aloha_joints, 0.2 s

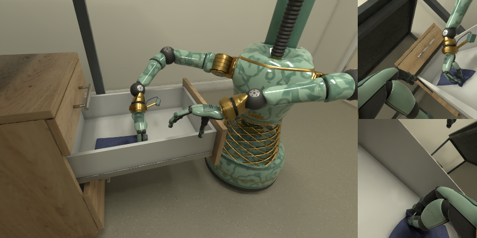R joints 125 80 31 86 -38 -34 -64, 413 -348 336, 12 8 -99, 81 57 14, 1, tips 12 29 105, 18 42 105, 4 42 106. L joints 116 2 66 89 54 15 -110, 421 -170 483, 22 -40 -89, -43 78 -45, 81, tips 13 10 103, 18 -89 104, 3 -89 105. Torso joints 131. Camera 804 -10 820, -73 -36 -59, -47 88 4
[2.026, 0.037, 1.146, 1.547, 0.944, 0.257, -1.919, 1.00, 0.013, 0.010, 0.103, 0.018, -0.089, 0.104, 0.003, -0.089, 0.105, 2.185, 1.391, 0.533, 1.508, -0.665, -0.589, -1.110, 0.01, 0.012, 0.029, 0.105, 0.018, 0.042, 0.105, 0.004, 0.042, 0.106, 0.131]

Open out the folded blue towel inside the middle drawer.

[2.027, 0.035, 1.145, 1.546, 0.946, 0.255, -1.919, 1.00, 0.013, 0.010, 0.103, 0.018, -0.089, 0.104, 0.003, -0.089, 0.105, 2.177, 1.387, 0.536, 1.503, -0.656, -0.589, -1.116, 0.00, 0.014, 0.044, 0.100, 0.017, 0.034, 0.102, 0.004, 0.037, 0.103, 0.130]
